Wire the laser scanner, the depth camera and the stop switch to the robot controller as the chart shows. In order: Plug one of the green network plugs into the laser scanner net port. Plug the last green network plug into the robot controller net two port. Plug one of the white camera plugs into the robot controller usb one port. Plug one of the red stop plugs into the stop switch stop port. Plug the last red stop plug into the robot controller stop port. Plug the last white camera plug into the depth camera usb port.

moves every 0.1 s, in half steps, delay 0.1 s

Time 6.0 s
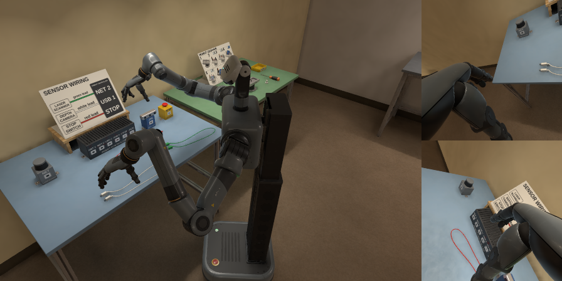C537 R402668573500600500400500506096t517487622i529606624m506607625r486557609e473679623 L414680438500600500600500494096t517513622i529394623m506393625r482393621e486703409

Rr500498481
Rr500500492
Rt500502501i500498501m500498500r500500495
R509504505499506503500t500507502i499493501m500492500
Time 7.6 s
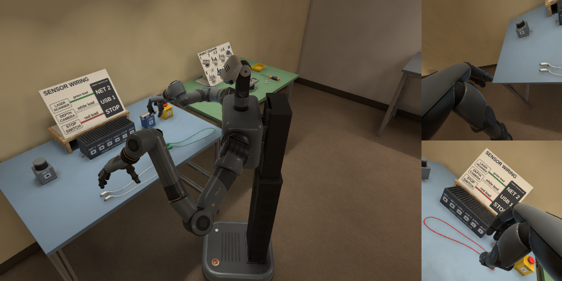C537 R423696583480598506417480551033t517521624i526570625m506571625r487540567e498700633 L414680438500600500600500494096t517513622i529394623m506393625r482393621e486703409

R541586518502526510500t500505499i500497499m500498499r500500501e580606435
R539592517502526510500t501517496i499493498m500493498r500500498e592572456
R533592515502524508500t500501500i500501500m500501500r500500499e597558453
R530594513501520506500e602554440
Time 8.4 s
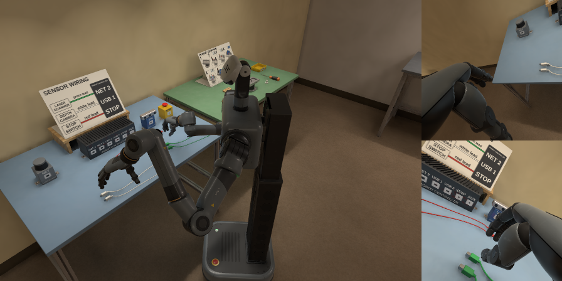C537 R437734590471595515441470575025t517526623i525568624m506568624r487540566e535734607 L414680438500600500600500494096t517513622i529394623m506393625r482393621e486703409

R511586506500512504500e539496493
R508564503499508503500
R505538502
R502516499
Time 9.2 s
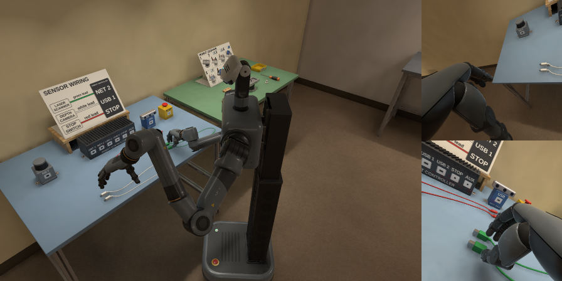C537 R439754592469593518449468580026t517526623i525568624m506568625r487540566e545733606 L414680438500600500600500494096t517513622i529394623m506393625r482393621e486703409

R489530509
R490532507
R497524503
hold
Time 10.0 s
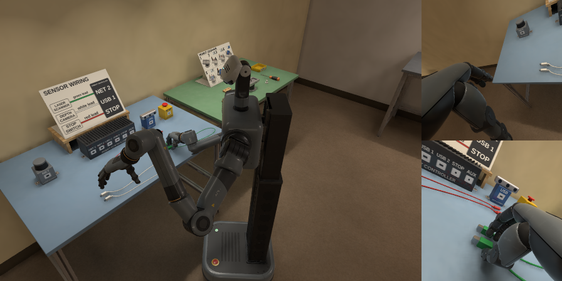C537 R438760593469593518450468580023t518528623i525567624m506568625r487540566e545733605 L414680438500600500600500494096t517513622i529394623m506393625r482393621e486703409

Rt500504500i500496500m500495500
Rt500504500i500496500m500495500
Rt500504500i500496500m500495500
R500504500t499498500i500498500m500499500
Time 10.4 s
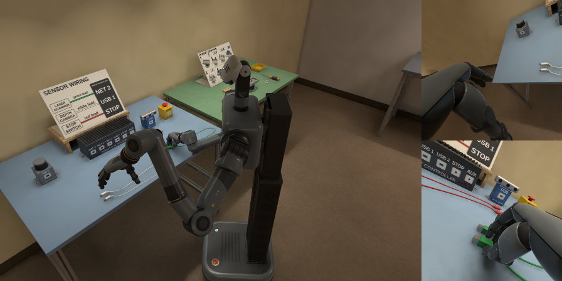C537 R438760593469593518449468580012t517533623i525563624m506562625r487540566e545733605 L414680438500600500600500494096t517513622i529394623m506393625r482393621e486703409

R500506500t501513496i500494498m500493497r500500499
Rt503527488i499487495m500487493r500500497
R501506502t505537481i498481492m500481490
R501506502m500483491r500500497
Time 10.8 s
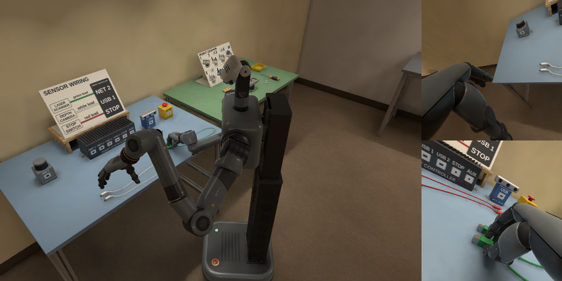C537 R438761593469593518450468580008t517536623i525561624m506559624r487540565e545733605 L414680438500600500600500494096t517513622i529394623m506393625r482393621e486703409

Ri498480492m500483491r500500497
R501504502t505535482m500482491r500500497
R501498502t505535481r500500497
R501490502i498479491r500500497
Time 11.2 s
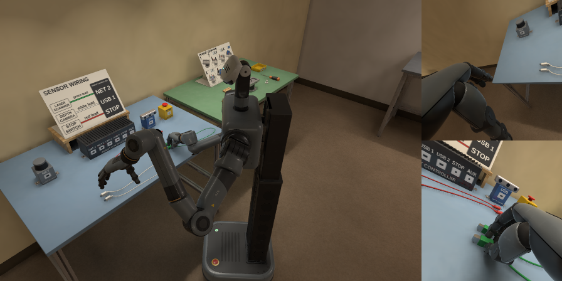C537 R438761593469593518450468580006t517538622i525562624m506558624r487540561e545733605 L414680438500600500600500494096t517513622i529394623m506393625r482393621e486703409

R498478501t505533483i498480492e494500505
R500466500t504526488i499483494m500485493r500501498e490500507
R500456500t504525489i499484494m500486493r500501498e490500502
R500450500e489502501
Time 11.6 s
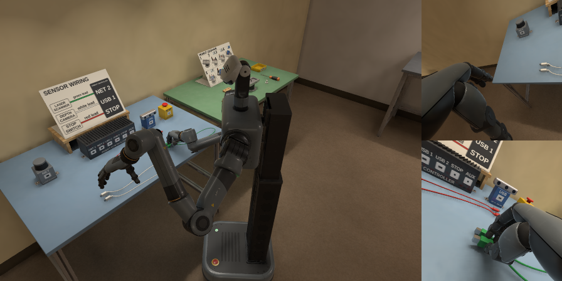C537 R438757593469593518449468580006t516538622i525561625m506558624r487541558e544733606 L414680438500600500600500494096t517513622i529394623m506393625r482393621e486703409

R500454500t504526489r500501499e487502500
R500464500
R500480500
hold
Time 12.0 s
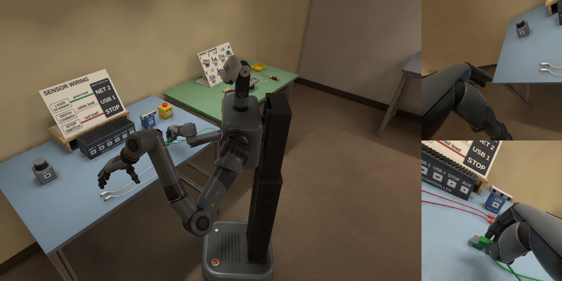C537 R438747593469593518449468580006t516537623i525561625m506558624r487542557e542734606 L414680438500600500600500494096t517513622i529394623m506393625r482393621e486703409

hold
hold
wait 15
R500496500
R500476500
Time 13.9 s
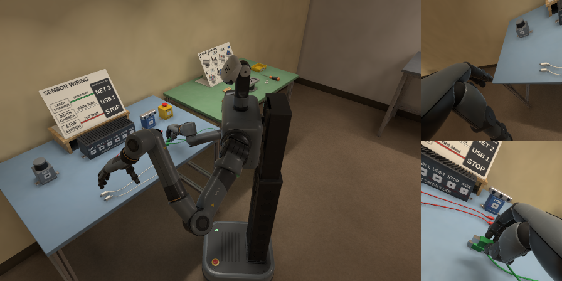C537 R438747593469593518449468580006t516537623i525561625m506558624r487542556e542734606 L414680438500600500600500494096t517513622i529394623m506393625r482393621e486703409

R500450500
R500420500
R500402500e454520471
R501412502e454524453
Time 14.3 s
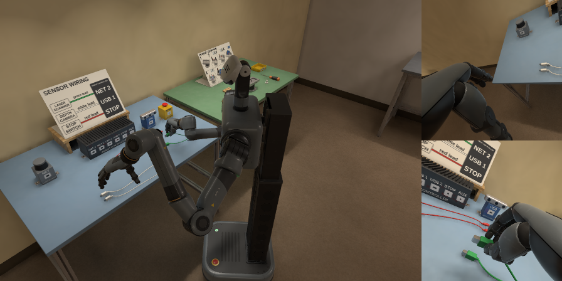C537 R438734593469593518449468580006t516537623i525561624m506558624r487542556e538735605 L414680438500600500600500494096t517513622i529394623m506393625r482393621e486703409

R500436500t505530486i499482494m500484492r500501500e463520453
R500466500503502501500t505529486i499483494e479510472
Rt504527488i499484494m500486493
R501500502
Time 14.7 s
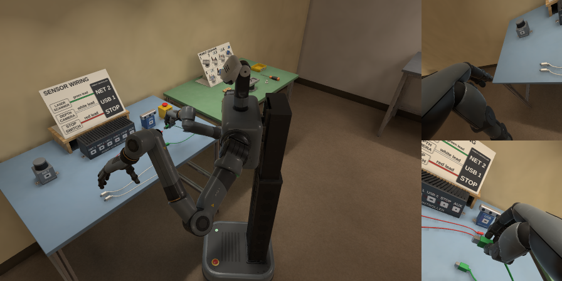C537 R438722593469593519450467580006t516537623i525561625m506558625r486543556e530739597 L414680438500600500600500494096t517513622i529394623m506393625r482393621e486703409

hold
hold
hold
B501500503
B505500512
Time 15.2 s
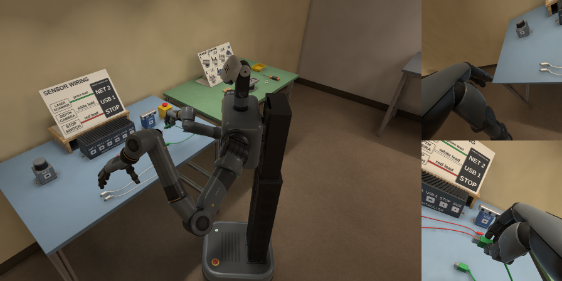C537 R438722593469593519450467580006t516537623i525561625m506558625r486543556e530739597 L414680438500600500600500494096t517513622i529394623m506393625r482393621e486703409

B511500527
L497502499 B517501544
R494502496 L496502495 B522501560
L499502494 B527502572
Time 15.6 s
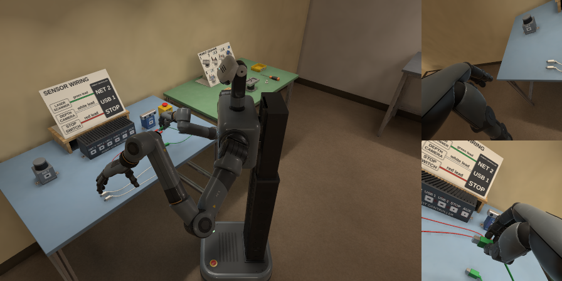C537 R428722586468593516445467577006t516537623i525561625m506558625r486543556e522739596 L415680430500600500600500501096t517513622i529394623m506393625r482393621e487703406

R498500496 B530503581
R499498498500498500500 L501500497 B532504587
R501498497 L501500497 B533504589
B533504586
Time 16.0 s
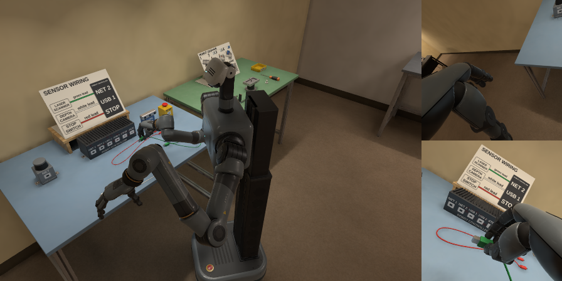C537 R402722560465593509429467563006t516537623i525561625m506558625r486543556e494739590 L423680404500600500598500522096t517513622i529394623m506393625r482393621e498703397

B533504581
B531504574
B526504564
B521503551
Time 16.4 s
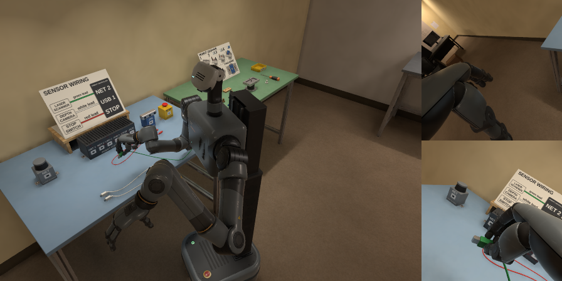C537 R383722527464593501417467546006t516537623i525561625m506558625r486543556e465739577 L437680379500600500590500543096t517513622i529394623m506393625r482393621e513704389

R503498503 L502498504 B516503537
R502498505 B511502522
R501500506
L498498505
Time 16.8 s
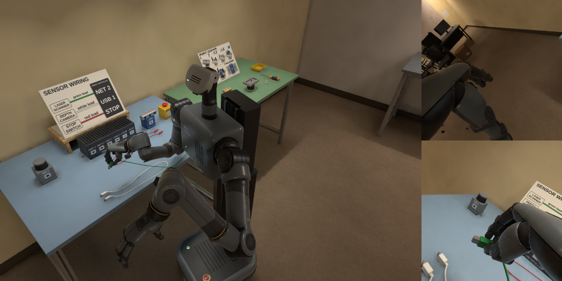C537 R377722511464593498413467537006t516537623i525561625m506558625r486543556e451739567 L446680370499600500585500552096t517513622i529394623m506393625r482393621e521704387

hold
hold
R500500500500502500500
hold
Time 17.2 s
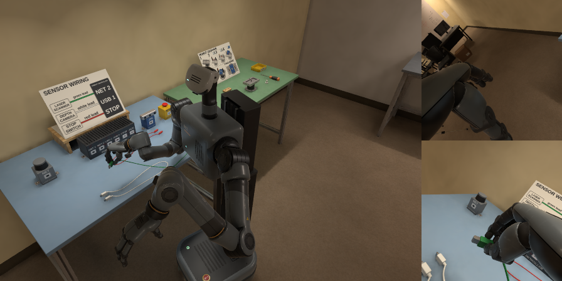C537 R377722512464593498413467537006t516537623i525561625m506558625r486543556e452739567 L445680371499600500586500551096t517513622i529394623m506393625r482393621e521703387

hold
hold
hold
R494500501495506498500e512508477 B500500500
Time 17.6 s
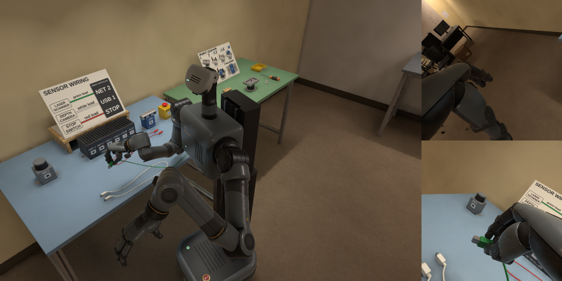C537 R377722512464593498414467538006t516537623i525561625m506558625r486543556e452739567 L445680371500600500586500551096t517513622i529394623m506393625r482393621e521703387

R484500499488512497500e519514454
R476502496480516494500e510514445
R469504494475520494500e486506456
R463504497474524492500e477502460
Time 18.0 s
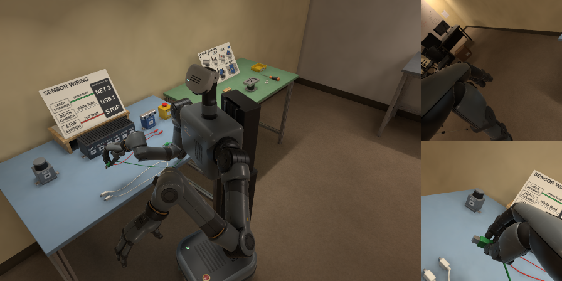C537 R373723512467594491417475549006t516537623i525561625m506558625r486543556e454741559 L445680371500600500586500551096t517513622i529394623m506393625r482393621e521703387

R462504498473526490500e481500454
R463506495472526491500t505529487i499483494m500485493e486500449
R464508494473524493500
R463508495473524493500
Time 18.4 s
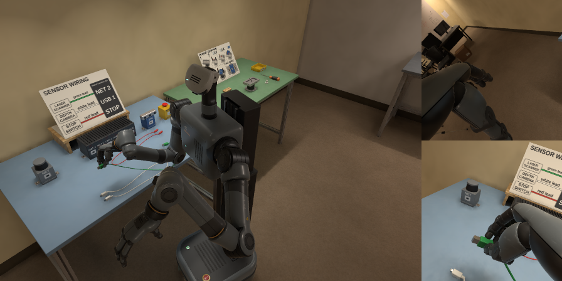C537 R365724510470593477427493568006t516537623i525561625m506558625r486543556e450741549 L445680371500600500586500551096t517513622i529394623m506393625r482393621e521703387

R460508494473524493500m500484492
R460508494474524492500
R463508495474524492500t505533484i498481492m500483491
R463510495473526493500t506537481i498479491m500481489
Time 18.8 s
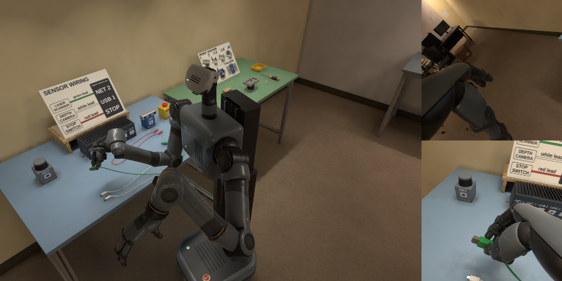C537 R357726509470589464440512579006t516537623i525560625m506558625r486543556e446740539 L445680371500600500586500551096t517513622i529394623m506393625r482393621e521703387

R463510495473526493500t507538480i498478491m500480489e481490467
R462510493473524493500e473490479
R461512496474524492500t507538479i498478490e470490492
R459514497474524492500e467490504
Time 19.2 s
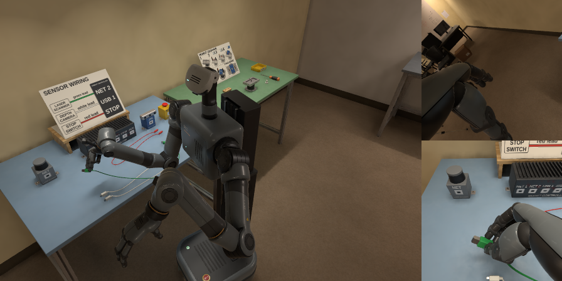C537 R349728507468582452457532584005t516537623i525560625m506558625r486543556e442738532 L445680371499600500586500551096t517513622i529394623m506393625r482393621e521703386

R461512496473524493500e465490514
R461512496472524491500e464490518
R463514495472524491500e467490519
R461514496473524493500e470490520
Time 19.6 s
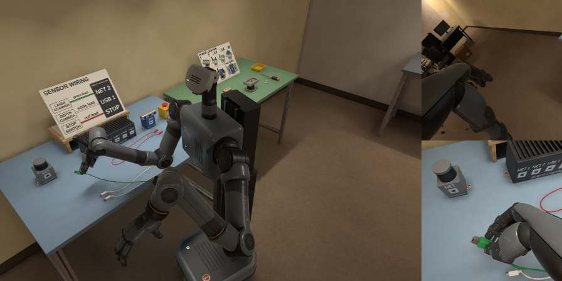C537 R340731505463573443475552582005t515537623i525560625m506558625r486543556e434736534 L445680371499600500586500551096t517513622i529394623m506393625r482393621e521703386

R461514496473524493500e472490520
R461516496473524493500e472488521
R462516498472524491500e475488522
R462516498472524491500e476488515
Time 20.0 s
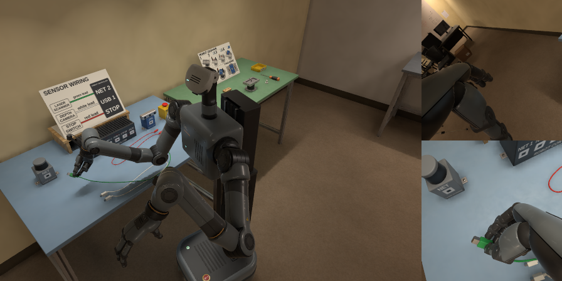C537 R331734504456563436493569572005t515537623i525560625m506558625r486543556e428734538 L445680371499600500586500551096t517513622i529394623m506393625r482393621e521703387

R462516498474524492500e478490510
R462518498474524492500e481490506
R462518498473524493500e485490496
R462520498473524493500
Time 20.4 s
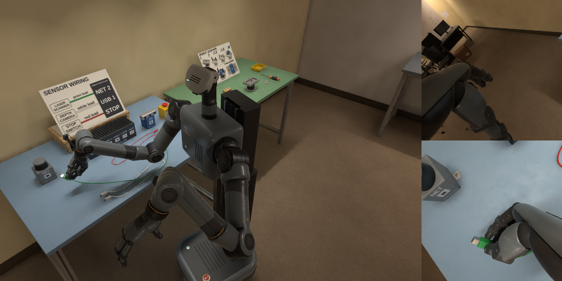C537 R322737503448553433510582556005t515537623i525560625m506558625r486543556e423731540 L445680371500600500586500551096t517513622i529394623m506393625r482393621e521703387

R460520499472526491500
R461522500472524491500
R459524501473524493500
R460528505474526492500
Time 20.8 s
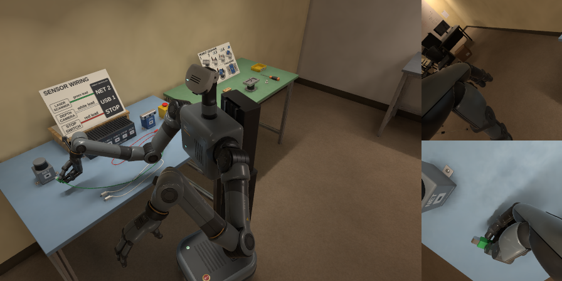C537 R313742503439542433524591535005t515537623i525560625m506558625r486543556e420729536 L445680371499600500586500551096t517513622i529394623m506393625r482393621e521703387

R461528507474524492500
R468526508480520494500
R477520506485514496500
R489512505492508497500t507536481i498479491
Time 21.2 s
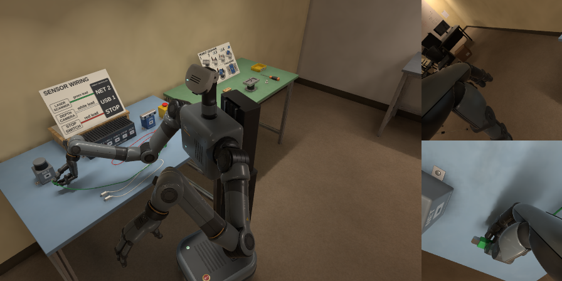C537 R305747504430535437533593514005t515537623i525560625m506558625r486543556e418726533 L445680371500600500586500551096t517513622i529394623m506393625r482393621e521703387

Rt505530487i499483494m500484492r500500499
R500498500t505528488
hold
R500500500t505529487
